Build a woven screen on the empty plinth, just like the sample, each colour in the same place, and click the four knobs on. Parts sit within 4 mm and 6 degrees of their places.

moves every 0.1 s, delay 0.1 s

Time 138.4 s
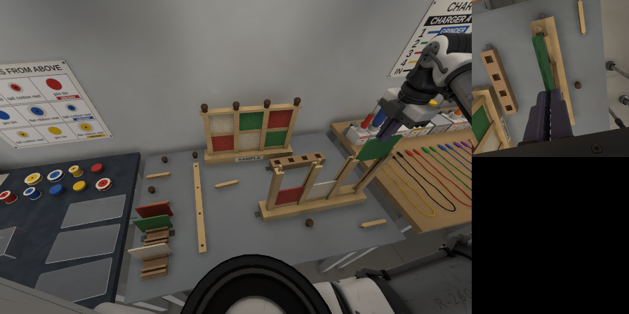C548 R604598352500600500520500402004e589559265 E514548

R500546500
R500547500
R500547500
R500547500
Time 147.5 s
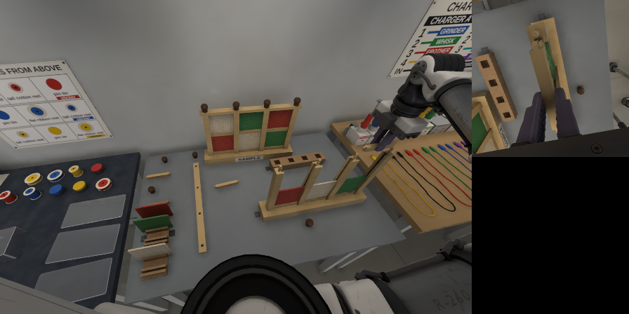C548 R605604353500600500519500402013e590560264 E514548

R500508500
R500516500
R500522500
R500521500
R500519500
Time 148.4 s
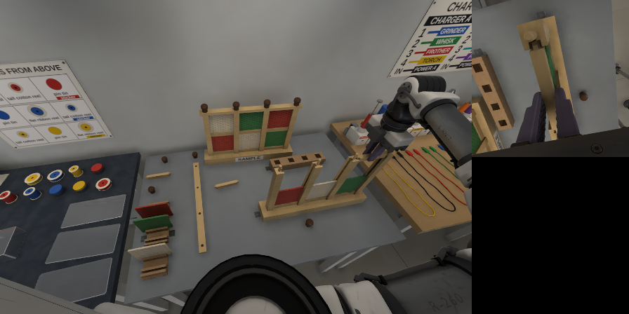C548 R605618353500600500519500402013e591568263 E514548

R500543500
R499543500e502526500
R500539500e501524499
R500530500
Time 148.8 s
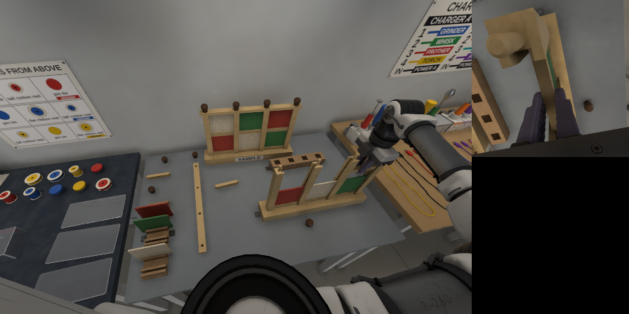C548 R605636353500600500519500402013e592578263 E514548

R500521499
R500508500
hold
hold
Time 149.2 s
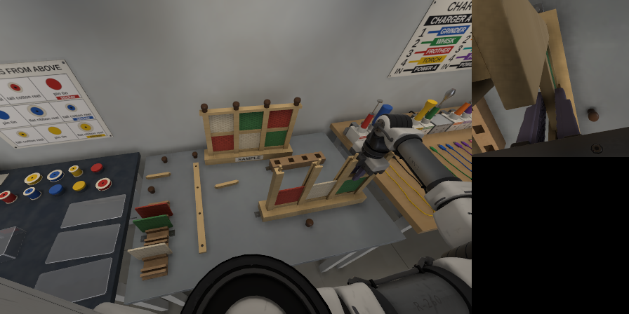C548 R605642353500600500519500402013e592580263 E514548

hold
R500500500500500500523
hold
hold
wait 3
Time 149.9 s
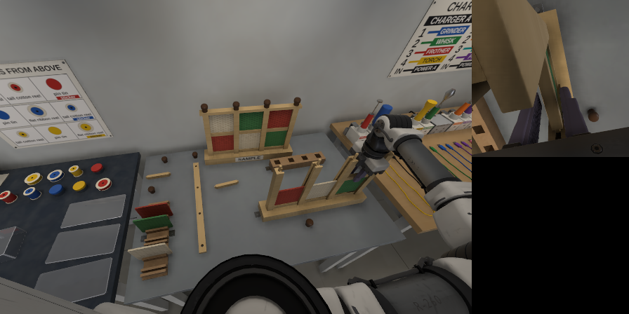C548 R605642353500600500519500402036e592580263 E514548

R500495500
R500486500
R500471500
R500457500
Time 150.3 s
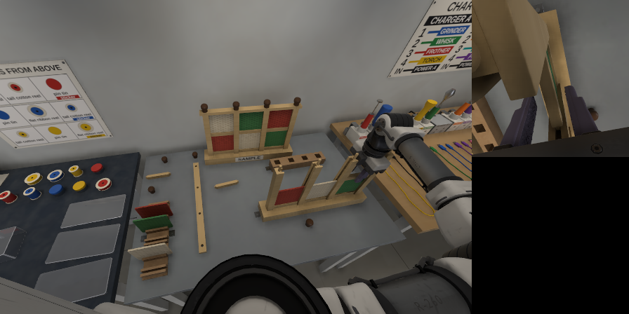C548 R605639353500600500519500402036e592577263 E514548

R500447500
R500444500
R500443500
R500444500
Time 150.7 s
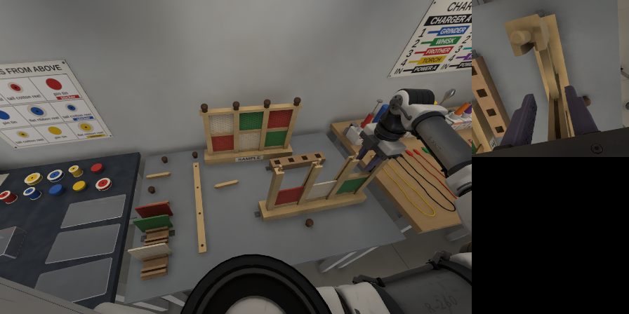C548 R605618353500600500519500402036e591566263 E514548

R496453501
R487466502
R475482504
R462497506499499500500
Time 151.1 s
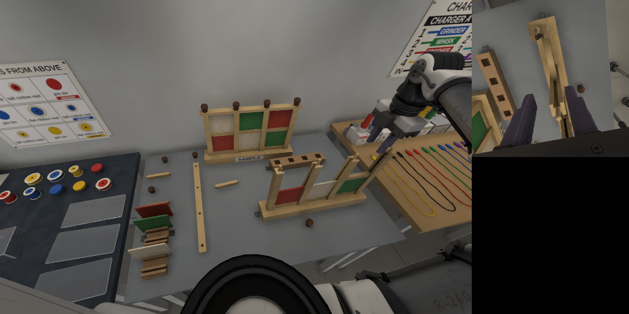C548 R602601353500600500519500402036e589558264 E514548

R451506507
R445510508500498500500
R443511508
R443512508
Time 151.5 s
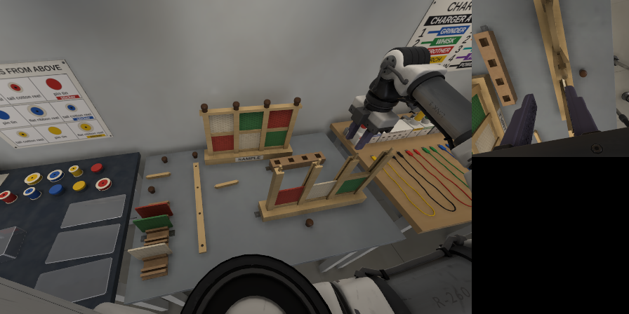C548 R583603356501600500521500402036e589559267 E514548

R443513508500499501500
R443514508
R443515508500498501500
R444517508
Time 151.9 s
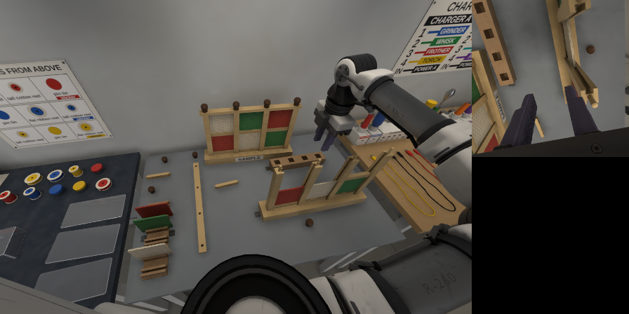C548 R560608359500600500522500402036e587560274 E514548

R446520508
R446522508500499500500
R447524507
R447525507
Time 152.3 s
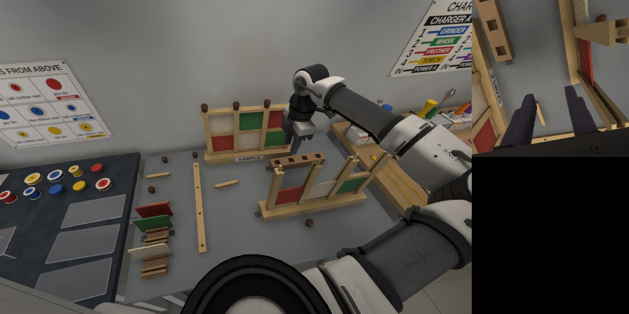C548 R538617362501600500524500403036e583562285 E514548

R449527507500499501500
R449529507
R450530507500499501500
R450530507501499500500
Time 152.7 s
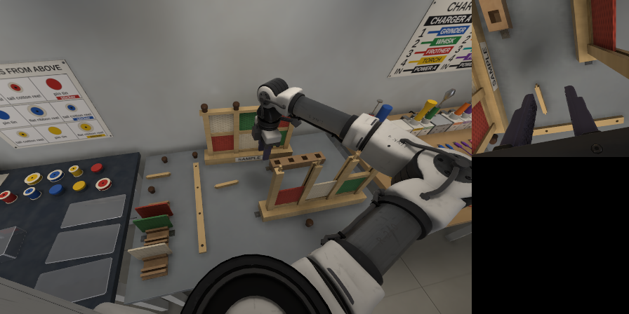C548 R518628365500600499525499403036e576567298 E514548

R451531507501498500500e477519532
R451531506
R455534506
R462539505
